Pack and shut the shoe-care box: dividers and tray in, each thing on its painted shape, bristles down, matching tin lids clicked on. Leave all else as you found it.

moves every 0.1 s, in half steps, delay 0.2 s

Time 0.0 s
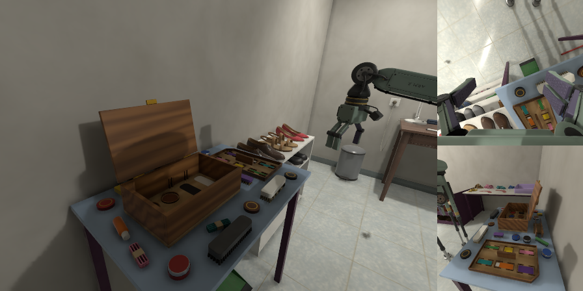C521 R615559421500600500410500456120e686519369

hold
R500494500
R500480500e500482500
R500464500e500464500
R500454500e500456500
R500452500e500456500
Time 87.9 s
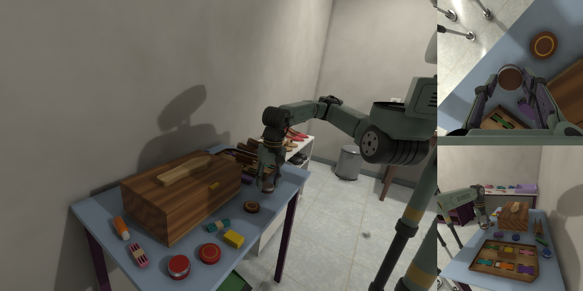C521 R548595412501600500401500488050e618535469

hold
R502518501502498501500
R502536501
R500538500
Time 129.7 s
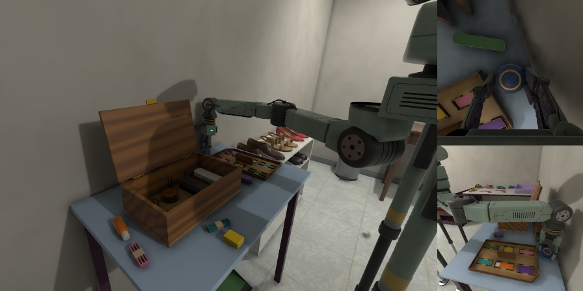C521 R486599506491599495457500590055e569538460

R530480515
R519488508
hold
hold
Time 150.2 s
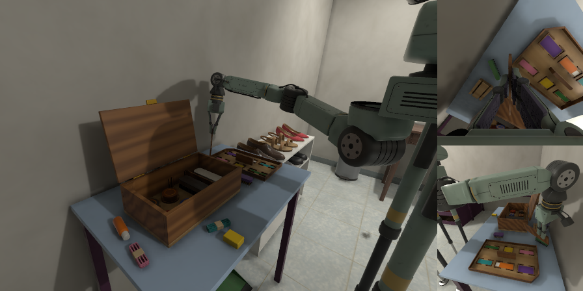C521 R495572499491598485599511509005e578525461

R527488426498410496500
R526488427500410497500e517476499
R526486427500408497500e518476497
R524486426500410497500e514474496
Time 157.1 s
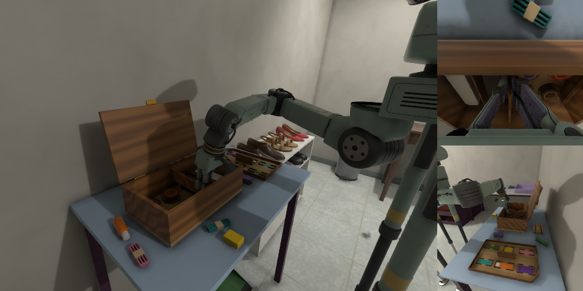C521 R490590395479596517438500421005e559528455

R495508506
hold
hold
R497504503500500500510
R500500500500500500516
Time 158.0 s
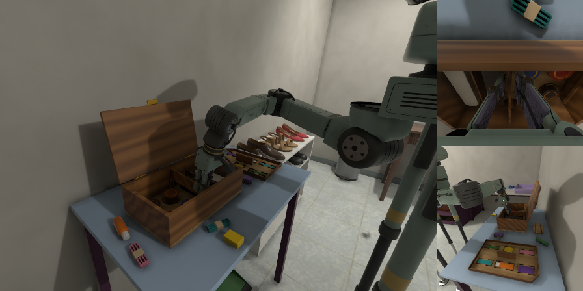C521 R490590395478596516439500421022e560528455

R497498503498514499500
R496494505497526497500
R492492506495538496500
R491492508495544496503
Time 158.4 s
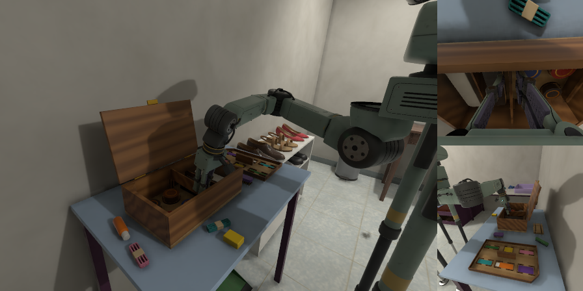C521 R489589395481597517431499428022e558528454

R492492506495546496500
R493490508495546496500
R491490511495546496500
R491490511494546498504
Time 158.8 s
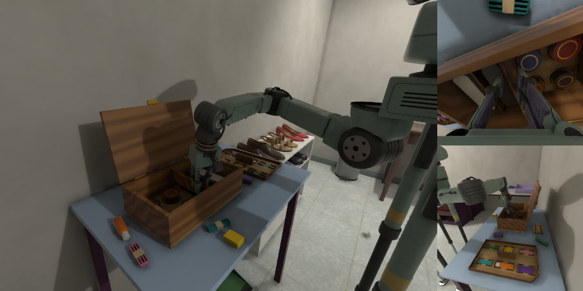C521 R488587396490598519411500455022e555526452

R491492511494546498500
R491492511496548499494e493504496
R490492512496550499490
R491494516494556500490
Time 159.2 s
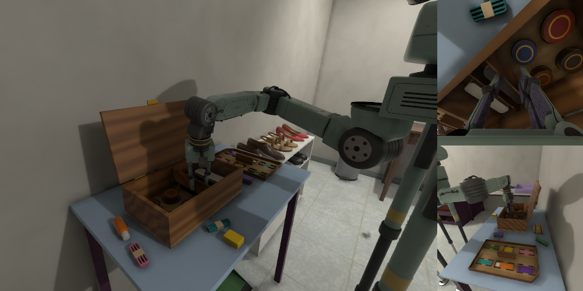C521 R486585397497599516402500481035e553526451

R491494508494552500500
R492496506494548500500
R492498506494546500500
R491496508493546502500
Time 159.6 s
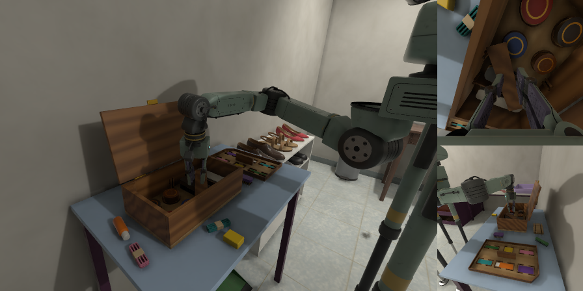C521 R484584400503599511403500523026e552527450

R489496507495546503500
R489496507495546503500
R492498506495546503500
R491498508496546505500
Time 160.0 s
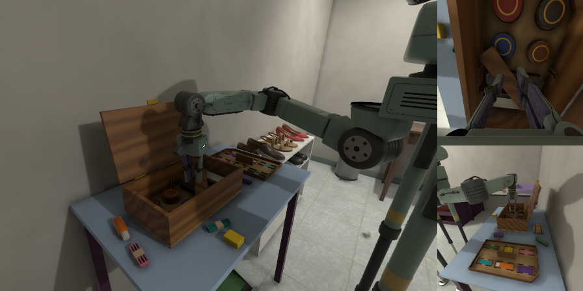C521 R482583401504600506415500552026e552527451

R491496508496546505500
R489496507496546505500
R489496507496546505500
R491498508498546506500
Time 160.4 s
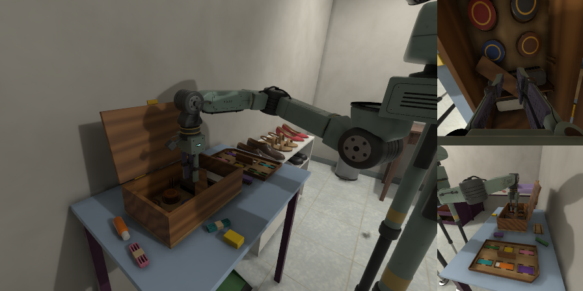C521 R480583403502600502438500578026e554526451

R491496508498546506500
R491496508498546506500e510502506
R491496508498546506500
R489498507499546507500
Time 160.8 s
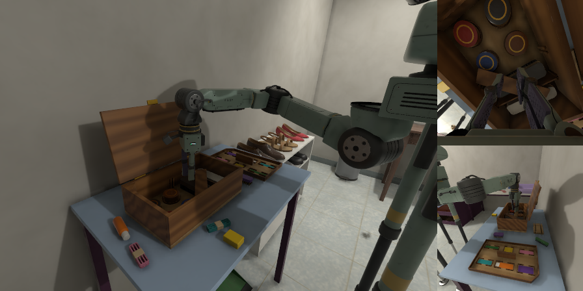C521 R477582405498600499473500596026e556526452

R489498507499546507500
R491498508499546507500
R489496509500546506500
R491496508500546506500
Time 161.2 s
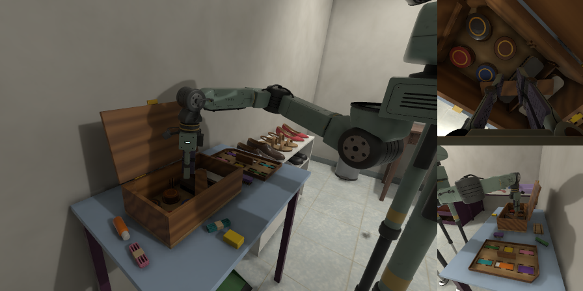C521 R475581406492600500508501600026e557524453

R492496506502542507500
R492498506503540505500
R492498506502534504500
R492498506502530504500
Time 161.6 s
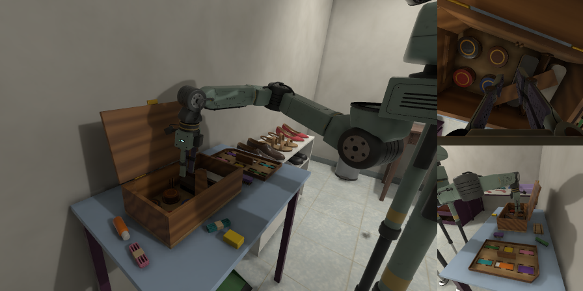C521 R473580408489599504536501593026e557522452

R495496506503530503500
R496496505502528501500
R497498503502516501500
hold
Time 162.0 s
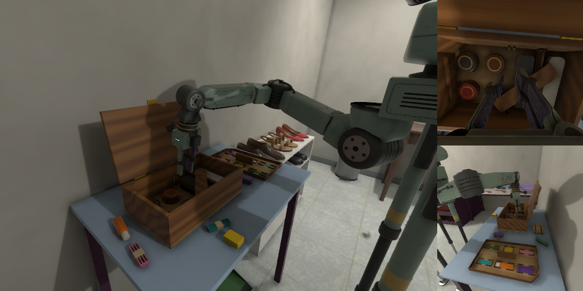C521 R472580409488599508560500580026e556519451

hold
R503500500498482499500
R508500499497460497504
R514498499497438495500
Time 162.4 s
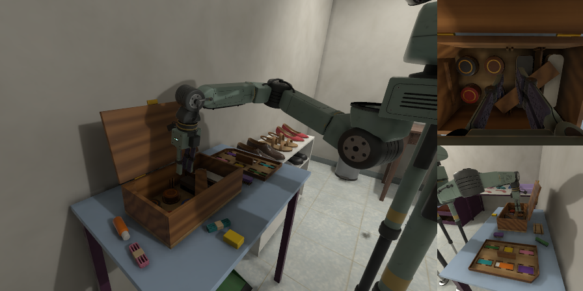C521 R472580409488599508557500582026e557519451

R518496497498420493519
R521496497499412492500e511522512
R524496497499408492527e503524508
R523496498501406490500e505518507
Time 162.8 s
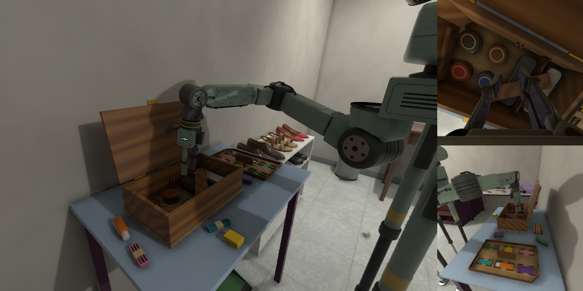C521 R476579409491600501505500600040e559523454

R523496498502408491518e499512502
R521496497505410491500e497508500
R523496498507408492500e496506499
R521494500508408494500
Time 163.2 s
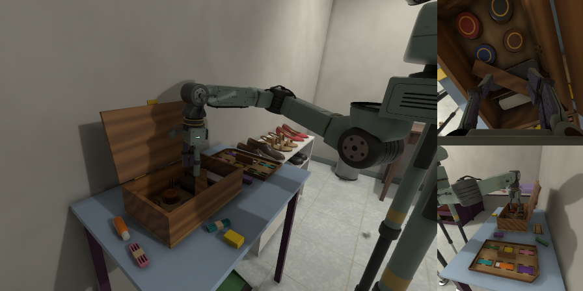C521 R481578408498600498439500579066e560526455

R521494500508410497500
R520496498508414497500
R517498499507424498500
R511498499506442500500
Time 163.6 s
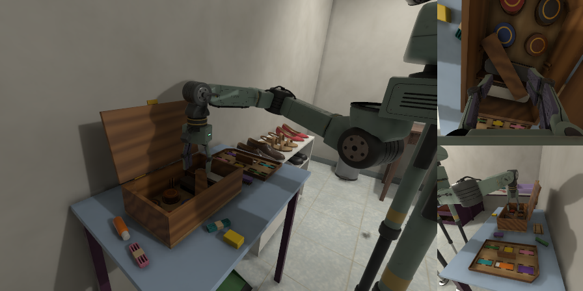C521 R485577408501600504403500524066e560527455

R508498499504462498500
R504498501503480500500
hold
hold
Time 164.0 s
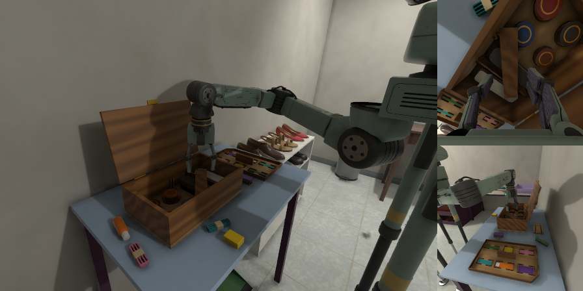C521 R487577408499600507400500492066e561527455

hold
R499522502498500499500
R500544503
R500558506
R500558506501498498500
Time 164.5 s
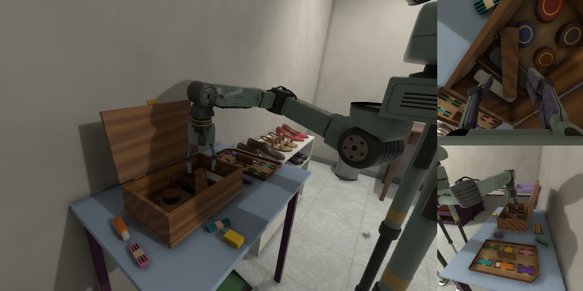C521 R487580408499600507400500491066e561529456

R500550503
R500538503500500500500
R500520503
hold
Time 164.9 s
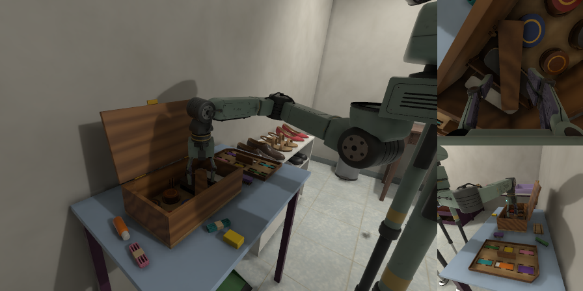C521 R487591409500600507400501490066e561534457

hold
R500500500500500500468
hold
hold
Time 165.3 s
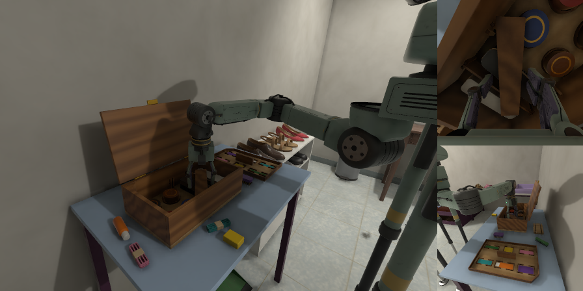C521 R487593409500600507400501491066e561535457

hold
hold
hold
hold
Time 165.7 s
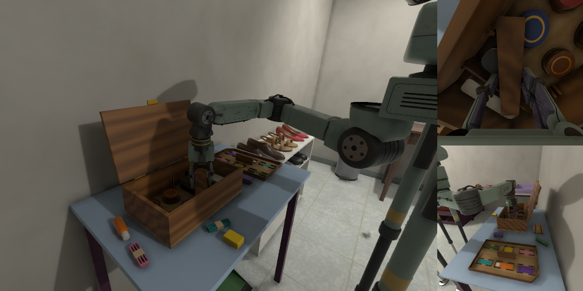C521 R487593410500600507400501491044e561535457

hold
hold
hold
R500480497
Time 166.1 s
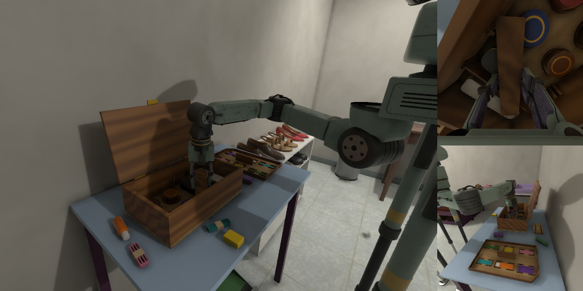C521 R487593410500600507400501491043e561535457

R500460497
R497444503500504503500
R497434513500510506500
R514430533498516511500e542478515
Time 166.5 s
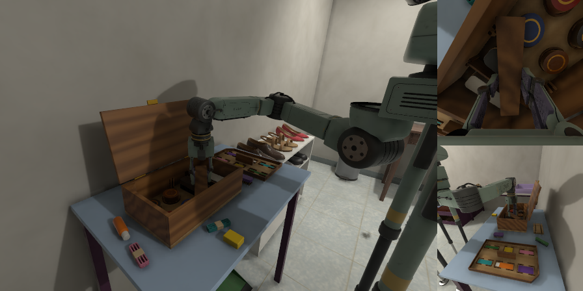C521 R487585409499600507400500492043e562531456

R538434548497522516500e576486528
R569452564496526517500e611500537
R591476570494528516500e636510535
R596492566495526515500e643522527
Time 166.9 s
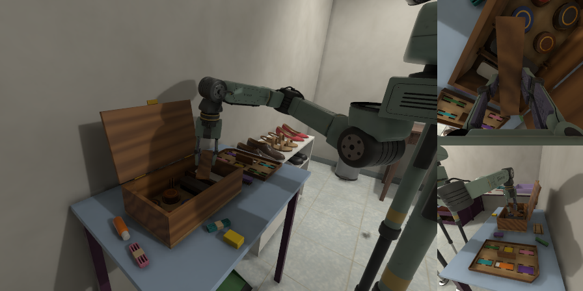C521 R492573417491599506401490505043e571527460

R587500558495522512500
R564502545498518509500
R544502532498514506500
R523502517
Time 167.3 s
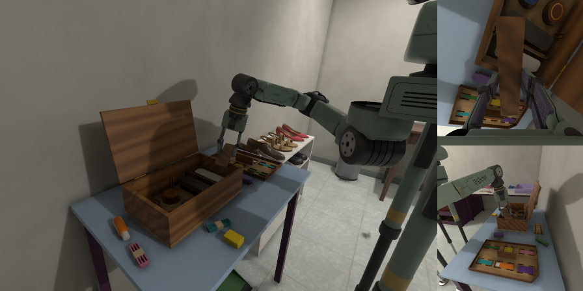C521 R513571432480598506405479525043e605533465

R509502505500502500500
hold
hold
B499500500
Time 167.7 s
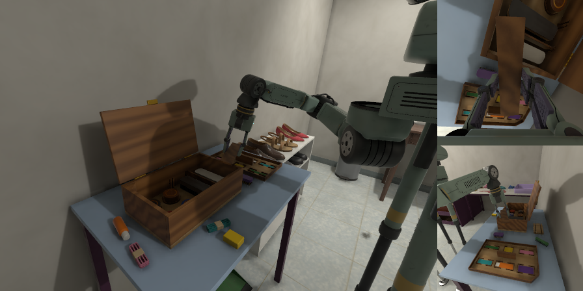C521 R516571434479598506407478528043e610534465

B490500500
B475499500
B461499500
R503494497 B453499500
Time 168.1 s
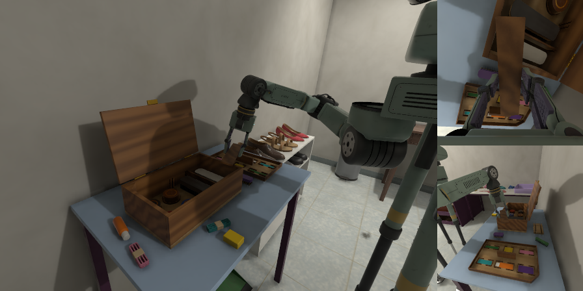C521 R518572433479598506406478528043e611534464

B454499500
B464499500
B481500500
hold
